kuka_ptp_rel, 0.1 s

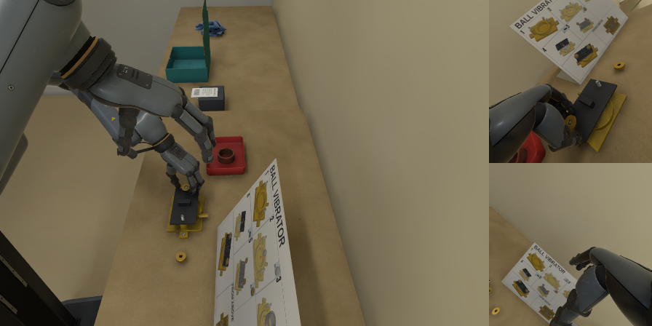R joints 75 73 -30 112 -101 101 -129, 482 -147 474, 0 0 -100, 100 0 0, 96, tips 17 -13 122, 29 106 123, 6 107 125, -18 107 121. L joints 9 62 -45 128 28 -51 35, 458 160 63, -2 0 -100, -86 50 1, 33, tips 17 -22 124, 26 -71 125, 6 -71 125, -13 -40 65. Torso joints 753. Base. Camera 552 -531 778, 9 73 -68, 99 -13 -1

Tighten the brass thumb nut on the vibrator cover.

R: PTP_REL {A1 0.05, A2 -0.06, A3 -0.04, A4 -0.01, A5 -0.03, A6 0.04, A7 0.04}
L: PTP_REL {A1 -1.12, A2 -5.60, A3 -0.22, A4 -0.74, A5 -8.01, A6 -8.58, A7 9.38}
L: GRIP(32.0)
L: SET_thumb({thumb_x 0.0, thumb_y -1.9, thumb_z 0.0})
L: SET_index({index_x 0.1, index_y 1.9, index_z 0.5})
L: SET_middle({middle_x 0.0, middle_y 2.1, middle_z 0.0})
